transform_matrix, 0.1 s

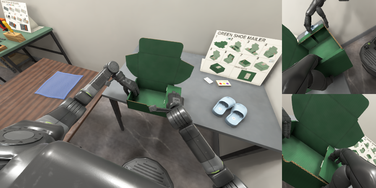R 444 5 90, 28 8 -96, 95 10 29, 86, tips 14 -3 124, 21 97 125, 5 99 125, -13 97 121, -28 96 107. L 465 250 24, -9 -6 -99, -10 99 -5, 5, tips 17 -46 122, 21 -65 124, 4 -66 123, -12 -66 121, -28 -90 109. Base. Head 20 51. Camera 67 27 626, 58 22 -79, 35 -94 -1
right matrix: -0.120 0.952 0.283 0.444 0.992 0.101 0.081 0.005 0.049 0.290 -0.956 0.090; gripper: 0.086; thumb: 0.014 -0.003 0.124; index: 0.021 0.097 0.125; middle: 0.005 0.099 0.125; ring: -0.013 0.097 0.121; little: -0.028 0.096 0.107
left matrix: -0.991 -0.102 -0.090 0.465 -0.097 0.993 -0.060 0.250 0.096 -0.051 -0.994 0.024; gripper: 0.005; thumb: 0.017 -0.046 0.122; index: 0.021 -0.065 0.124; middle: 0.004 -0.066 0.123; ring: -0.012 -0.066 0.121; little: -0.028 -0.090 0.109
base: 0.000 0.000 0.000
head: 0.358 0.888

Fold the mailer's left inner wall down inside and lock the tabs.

right matrix: -0.130 0.959 0.250 0.441 0.990 0.113 0.081 0.007 0.050 0.258 -0.965 0.081; gripper: 0.071; thumb: 0.015 -0.002 0.124; index: 0.021 0.096 0.125; middle: 0.006 0.084 0.125; little: -0.028 0.097 0.106
left matrix: -0.986 -0.119 -0.113 0.463 -0.112 0.991 -0.069 0.247 0.121 -0.055 -0.991 0.005; gripper: 0.000; thumb: 0.017 -0.060 0.116; index: 0.021 -0.060 0.123; middle: 0.004 -0.067 0.124; ring: -0.012 -0.065 0.120; little: -0.028 -0.089 0.109
head: 0.360 0.886
